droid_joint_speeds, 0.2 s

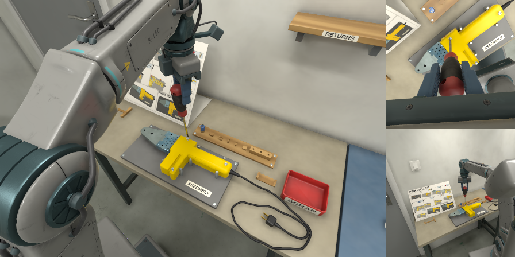R joints 12 9 33 76 -5 96 -139, 480 115 232, 0 0 -100, -36 -93 0, 32. Torso joints 252. Camera 192 -193 567, 49 46 -74, 67 -74 -3

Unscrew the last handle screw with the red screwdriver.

[-0.23, 0.02, -0.23, -0.04, 0.00, 0.02, 2.22, 0.79, 0.000]
